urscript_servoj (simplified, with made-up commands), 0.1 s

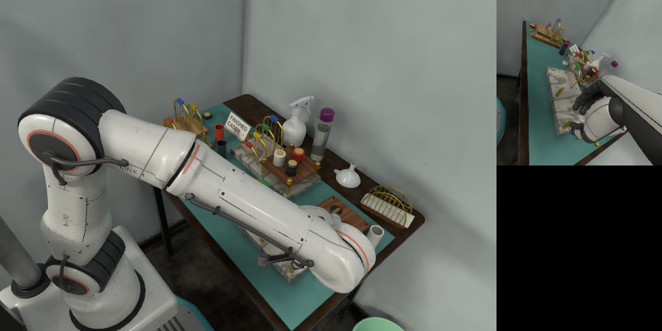R joints 52 9 112 19 87 -144, 438 -238 123, 8 7 -99, 67 73 10, 29, tips 21 41 177, 34 92 178, 9 92 178, -14 57 94, -30 55 84. Torso joints 362. Base. Camera 44 -465 808, 51 52 -69, 75 -66 5
servoj([0.9103, 0.1500, 1.9592, 0.3311, 1.5219, -2.5145])
rq_move(200)
set_thumb([0.021, 0.041, 0.177])
set_index([0.034, 0.092, 0.178])
set_middle([0.009, 0.092, 0.178])
set_ring([-0.014, 0.057, 0.094])
set_little([-0.030, 0.055, 0.084])
set_torso([0.362])
set_base([0.000, 0.000, 0.0000])

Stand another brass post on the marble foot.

servoj([0.8498, 0.0943, 2.0023, 0.3365, 1.5100, -2.4715])
set_index([0.034, 0.091, 0.178])
set_middle([0.009, 0.092, 0.177])
set_ring([-0.014, 0.057, 0.093])
set_little([-0.030, 0.056, 0.084])
set_base([0.000, 0.000, 0.0001])
